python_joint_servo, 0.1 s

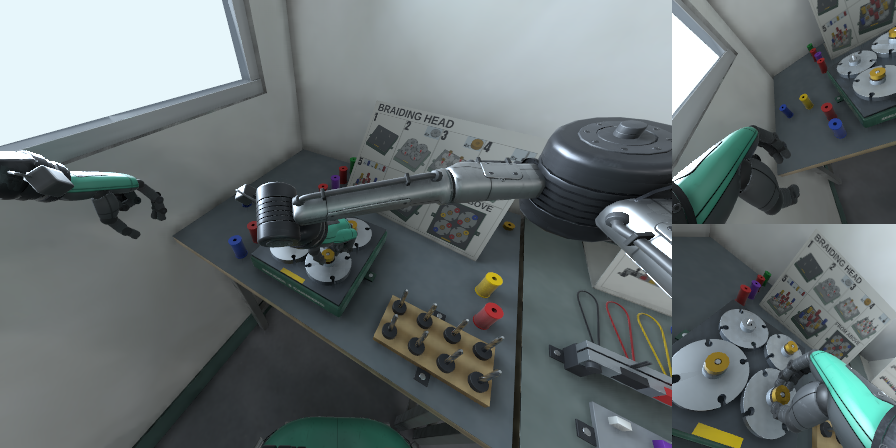R joints 102 11 -100 105 62 -104 130, 445 25 90, 0 0 -100, 80 -60 0, 18, tips 15 29 124, 24 62 125, 6 64 125, -10 43 56, -22 42 51. L joints 67 97 -58 116 91 -53 6, 467 388 156, 0 0 -100, -96 26 0, 38, tips 15 -20 124, 24 -73 125, 6 -73 126, -10 -40 66, -21 -39 60. Torso joints 218. Base. Head 1 36. Camera 155 2 470, 71 1 -71, 2 -100 0
right.servo_j([1.778, 0.193, -1.751, 1.841, 1.090, -1.820, 2.269])
right.gripper.move(0.018)
right.move_thumb(0.015, 0.029, 0.124)
right.move_index(0.024, 0.062, 0.125)
right.move_middle(0.006, 0.064, 0.125)
right.move_ring(-0.010, 0.043, 0.056)
right.move_little(-0.022, 0.042, 0.051)
left.servo_j([1.176, 1.699, -1.005, 2.026, 1.584, -0.918, 0.098])
left.gripper.move(0.038)
left.move_thumb(0.015, -0.020, 0.124)
left.move_index(0.024, -0.073, 0.125)
left.move_middle(0.006, -0.073, 0.126)
left.move_ring(-0.010, -0.040, 0.066)
left.move_little(-0.021, -0.039, 0.060)
torso.move(0.218)
base.move(0.000, 0.000, 0.000)
head.move(0.017, 0.628)

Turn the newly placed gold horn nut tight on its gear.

right.servo_j([1.849, 0.084, -1.809, 1.694, 1.305, -1.874, 2.529])
right.gripper.move(0.003)
right.move_thumb(0.016, 0.049, 0.118)
right.move_index(0.022, 0.053, 0.122)
right.move_middle(0.006, 0.053, 0.121)
right.move_ring(-0.011, 0.042, 0.056)
right.move_little(-0.021, 0.041, 0.052)
left.servo_j([1.180, 1.701, -1.000, 2.029, 1.587, -0.923, 0.100])
torso.move(0.216)
head.move(0.020, 0.629)
